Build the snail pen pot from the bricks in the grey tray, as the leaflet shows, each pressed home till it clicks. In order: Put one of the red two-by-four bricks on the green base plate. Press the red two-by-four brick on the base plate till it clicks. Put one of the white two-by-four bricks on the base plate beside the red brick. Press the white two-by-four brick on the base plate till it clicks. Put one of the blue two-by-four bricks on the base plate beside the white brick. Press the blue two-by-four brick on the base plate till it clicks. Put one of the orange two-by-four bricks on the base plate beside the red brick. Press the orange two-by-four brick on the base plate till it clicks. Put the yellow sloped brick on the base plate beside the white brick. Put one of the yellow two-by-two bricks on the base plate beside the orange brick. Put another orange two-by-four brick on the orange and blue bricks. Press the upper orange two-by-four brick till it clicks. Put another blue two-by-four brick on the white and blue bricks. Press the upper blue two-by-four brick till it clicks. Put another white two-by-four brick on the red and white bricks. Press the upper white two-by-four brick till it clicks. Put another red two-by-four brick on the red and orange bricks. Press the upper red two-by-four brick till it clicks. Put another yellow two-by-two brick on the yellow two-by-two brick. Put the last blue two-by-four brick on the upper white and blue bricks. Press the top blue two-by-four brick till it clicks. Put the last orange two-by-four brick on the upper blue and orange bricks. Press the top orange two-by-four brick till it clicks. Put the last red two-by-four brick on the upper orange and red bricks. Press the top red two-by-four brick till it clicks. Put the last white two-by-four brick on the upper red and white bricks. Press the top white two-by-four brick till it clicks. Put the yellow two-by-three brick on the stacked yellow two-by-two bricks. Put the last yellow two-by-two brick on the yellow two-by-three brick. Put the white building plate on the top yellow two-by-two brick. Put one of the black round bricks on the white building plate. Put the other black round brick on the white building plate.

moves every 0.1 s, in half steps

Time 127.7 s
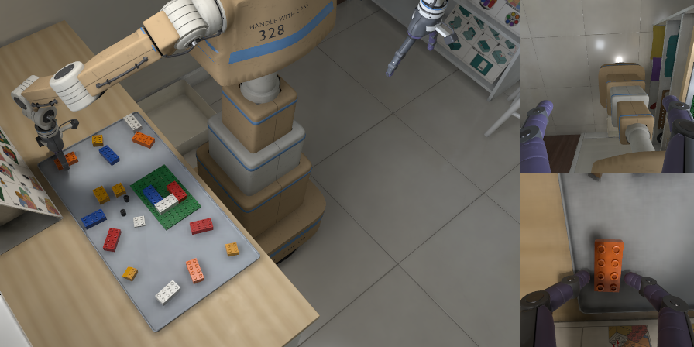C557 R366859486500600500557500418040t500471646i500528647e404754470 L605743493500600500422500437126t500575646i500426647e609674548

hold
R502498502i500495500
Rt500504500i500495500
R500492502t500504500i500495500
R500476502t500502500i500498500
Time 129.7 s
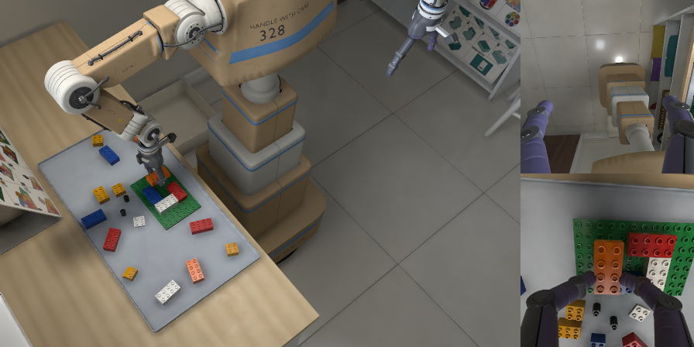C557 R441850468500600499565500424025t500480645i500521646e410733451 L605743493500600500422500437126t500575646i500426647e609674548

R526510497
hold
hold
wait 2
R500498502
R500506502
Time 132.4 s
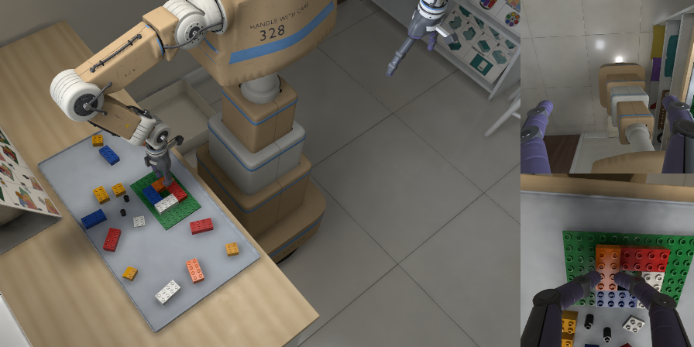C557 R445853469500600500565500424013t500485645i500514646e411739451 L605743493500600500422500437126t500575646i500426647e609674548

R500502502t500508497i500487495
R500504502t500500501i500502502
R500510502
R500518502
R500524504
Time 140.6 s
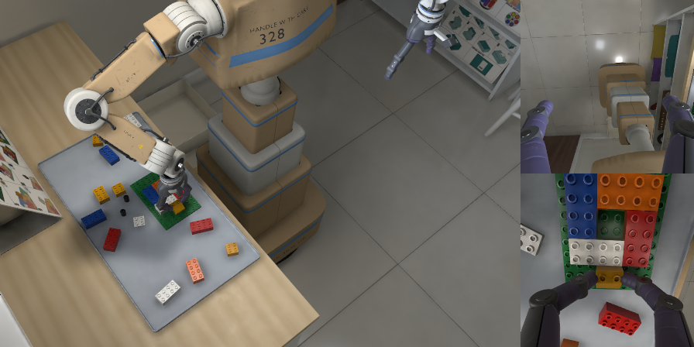C557 R457855449500600500576500565025t500482645i500523646e414750450 L605746493500600500422500437126t500575646i500426647e609677548

R498516506
R500514504
R500516504
R500518504
R500516504
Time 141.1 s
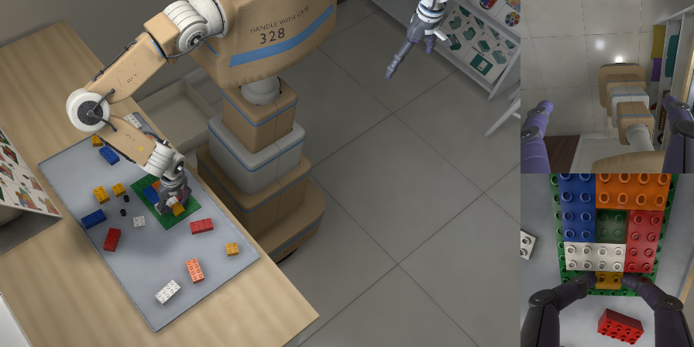C557 R457859449500600500576500565024t500481645i500522646e414753451 L605746494500600500422500437126t500575646i500426647e609677548

R498510504t500530484i500456475
R498504504
R498498504
R498496504
hold
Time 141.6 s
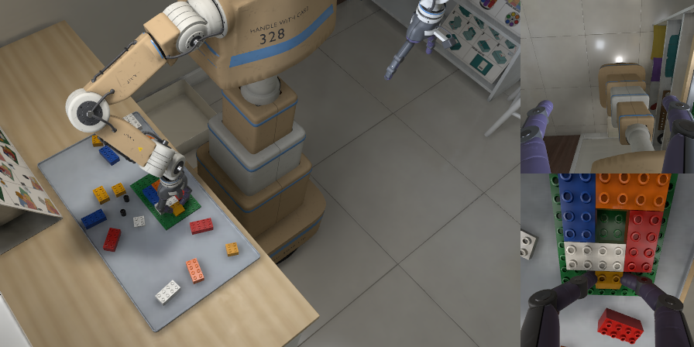C557 R457859449501600500576499565025t500481645i500522646e414752451 L605746493500600500422500437126t500575646i500426647e609677548

hold
R500498504
hold
Rt500524489i500465483
Rt500508497i500487496
R500496502t500499500i500501500
Rt500497500i500503500
Rt500496500i500504500
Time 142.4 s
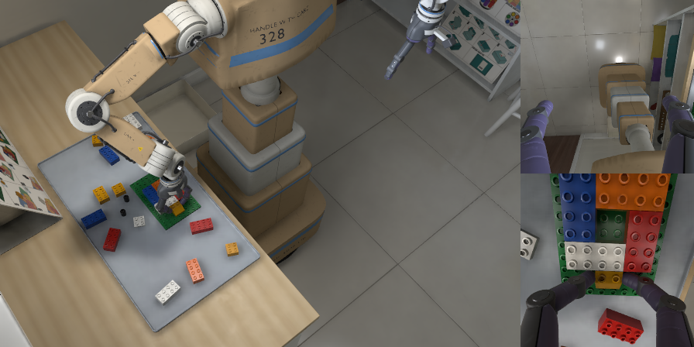C557 R456859449500600500576500565031t500478645i500525646e414752451 L605746493500600500422500437126t500575646i500426647e609677548

R500496502t500493500i500505500
R500490502
R500472502i500502500
R506456498500502500500
R531456480500508500500
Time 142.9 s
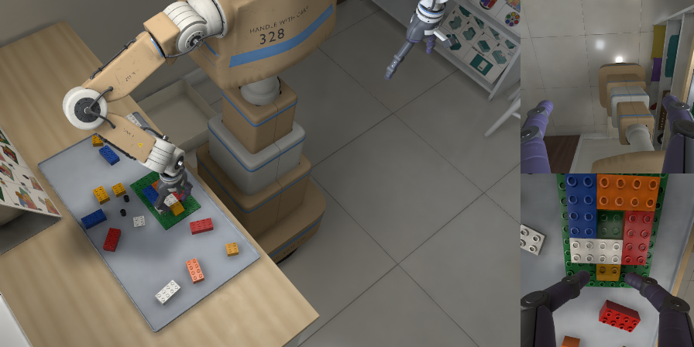C557 R457853449500600500577500564041t500472646i500529646e413749450 L605746493500600500422500437126t500575646i500426647e609677548

R560468457500514500500
R585478436500524500500
R598484427500532502500e584570462
R608490423500536502500e605550445
R608498423500538502500e613528442
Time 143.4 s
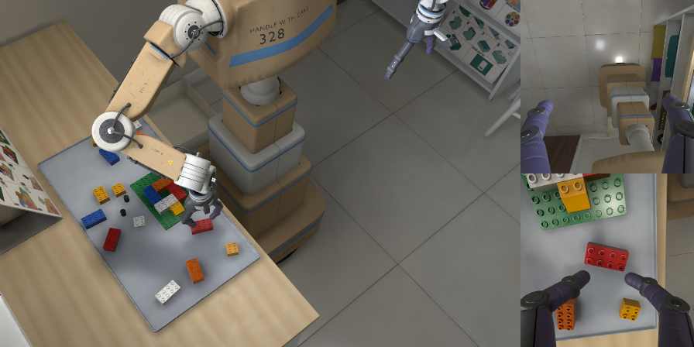C557 R481849431500600500590499543041t500471646i500529646e429761443 L605746493500600500422500437126t500575646i500426647e609677548

R602508427500534502500e613514448
R594514433498530500500e608502457
R571518449498520500500e584498472
R546516468498512500500
R521510487
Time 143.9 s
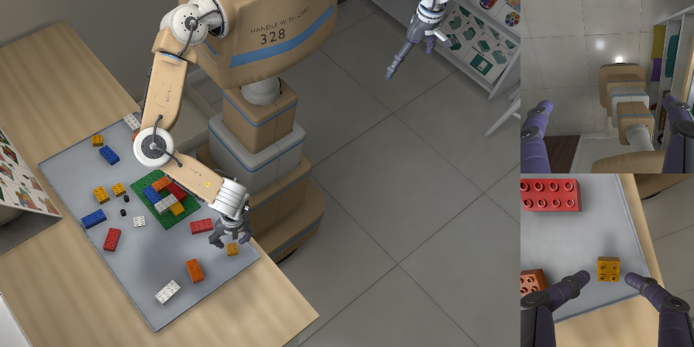C557 R499854418500600501597500524041t500471646i500529646e453763434 L605746493500600500422500437126t500575646i500426647e609677548

hold
R500498502
hold
R500500502
R498516502
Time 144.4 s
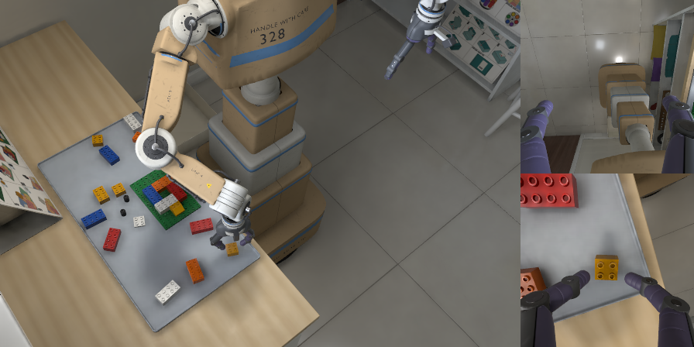C557 R499855417500600500597500525041t500471646i500529646e454763434 L605746493500600500422500437126t500575646i500426647e609677548

R498530502
R498526504
R500514504498498500500t500504500i500496500
hold
Ri500496500
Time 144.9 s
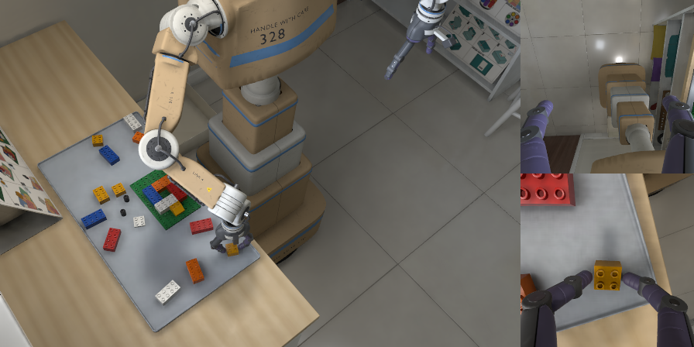C557 R499860417500600500597500525034t500475645i500526646e455766435 L605746493500600500422500437126t500575646i500426647e609677548

Rt500504500i500496500
R500492502i500496501
R500474502t500504501i500496501
R496456506t500499500i500499500
R477446525500498500500t500511496i500482493e466470490
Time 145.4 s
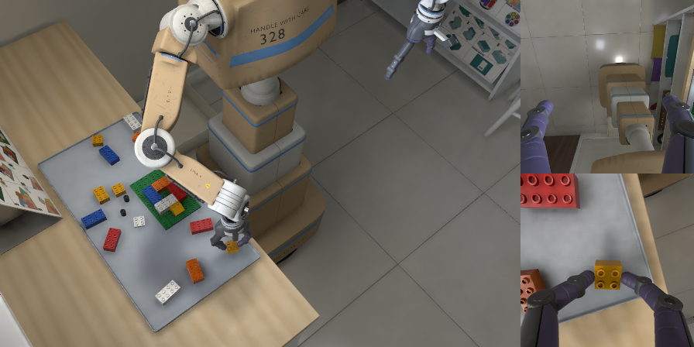C557 R499856418500600500597500525030t500477646i500523647e453764434 L605746493500600500422500437126t500575646i500426647e609677548

R452446546500494500500t500523490i500466483e442452491
R426456568500488500500t500531485i500458475e422448502
R407466587502482500500t500530485
R399478597504478500500t500530485i500458476
R399484597502476500500
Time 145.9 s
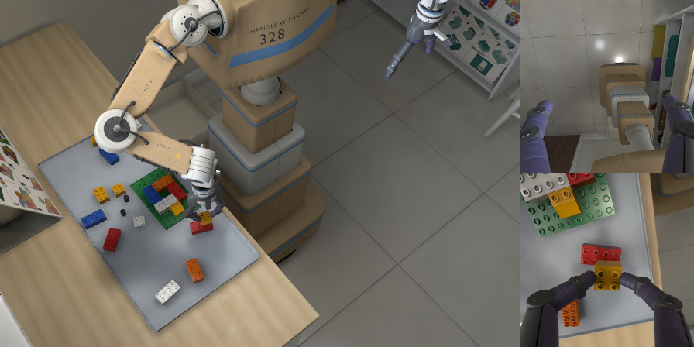C557 R477846437500600499592500539025t500480645i500521646e432752437 L604745494500600500422500437126t500575646i500426647e609677548

R399492597502474500500
R397498599502472500500
R399506595502474500500
R401510595502476500500
R401514595502480498500
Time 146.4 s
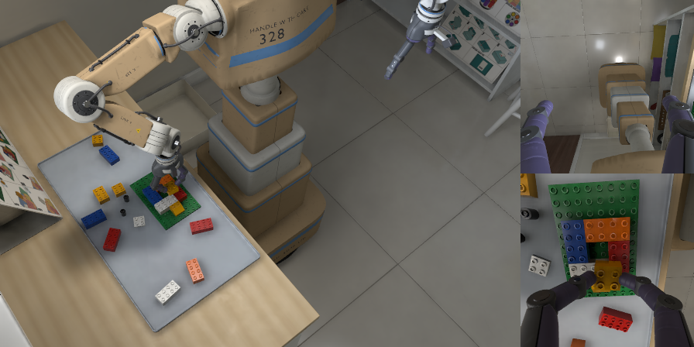C557 R450847461499600500581500559025t500480645i500521646e413739448 L604746493500600500422500437126t500575646i500426647e609677548

R408514585500484498500
R427516564498488500500
R454516542498492500500
R477510523
hold
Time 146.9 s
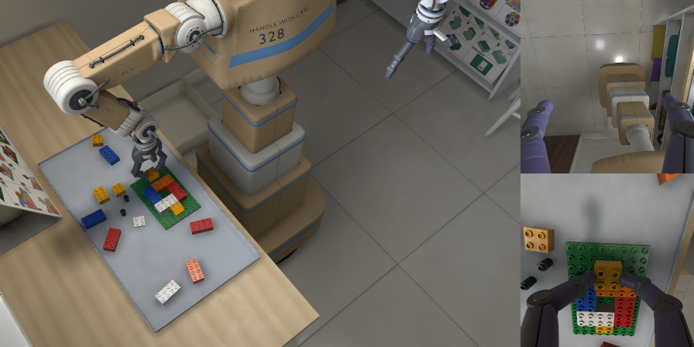C557 R437851473500600500576501565025t500480645i500521646e409735452 L605746493500600500422500437126t500575646i500426647e609677548

R500498504
hold
R500502504
R500514502
R500526502
R500526500
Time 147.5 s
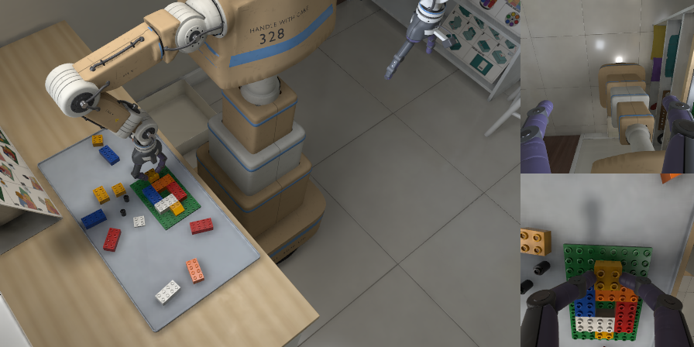C557 R437854473500600500576500565025t500480645i500521646e409737452 L605746493500600500422500437126t500575646i500426647e609677548

R502520498
R502516498
R502514502
R502514502
R500516502
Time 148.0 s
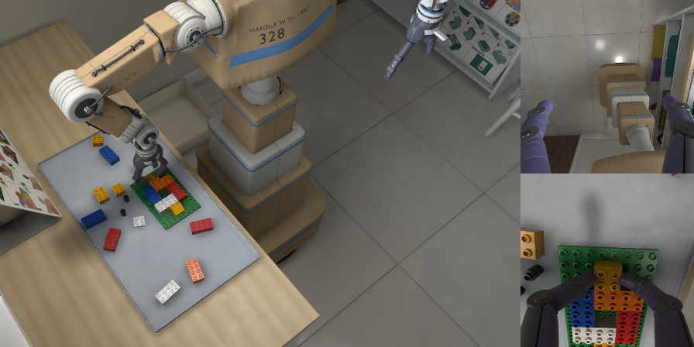C557 R437858473500600500576500565025t500480645i500521645e410741452 L605746494500600500422500437126t500575646i500426647e609677548

hold
hold
R502506502
R502500502
R502500502
